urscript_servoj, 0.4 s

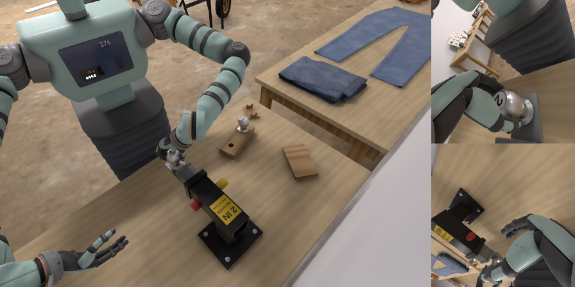R joints 64 43 -51 47 -89 107 -120, 564 -170 230, -14 99 0, -8 -1 -100, 70, tips 13 -2 104, 18 80 106, 3 81 105. L joints 71 42 -72 93 -91 89 74, 383 54 163, 1 0 -100, 73 68 1, 43, tips 13 -10 105, 18 -66 106, 3 -64 106. Torso joints 350. Base. Camera 844 -60 765, -55 33 -77, 56 83 -4
servoj([1.1230, 0.7562, -0.8847, 0.8131, -1.5599, 1.8605, -2.0988]) # right
rq_move(33) # right
set_thumb([0.013, -0.002, 0.104]) # right
set_index([0.018, 0.080, 0.106]) # right
set_middle([0.003, 0.081, 0.105]) # right
servoj([1.2457, 0.7250, -1.2493, 1.6182, -1.5937, 1.5602, 1.2975]) # left
rq_move(120) # left
set_thumb([0.013, -0.010, 0.105]) # left
set_index([0.018, -0.066, 0.106]) # left
set_middle([0.003, -0.064, 0.106]) # left
set_torso([0.350])
set_base([0.000, 0.000, 0.0000])

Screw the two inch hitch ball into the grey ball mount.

servoj([1.1223, 0.7570, -0.8844, 0.8141, -1.5597, 1.8604, -2.0990]) # right
set_index([0.018, 0.081, 0.105]) # right
servoj([1.3101, 0.6754, -1.3147, 1.5428, -1.5812, 1.6757, 1.0587]) # left
rq_move(181) # left
set_thumb([0.016, -0.047, 0.094]) # left
set_index([0.017, -0.042, 0.099]) # left
set_middle([0.004, -0.049, 0.100]) # left
set_base([0.000, 0.000, 0.0001])
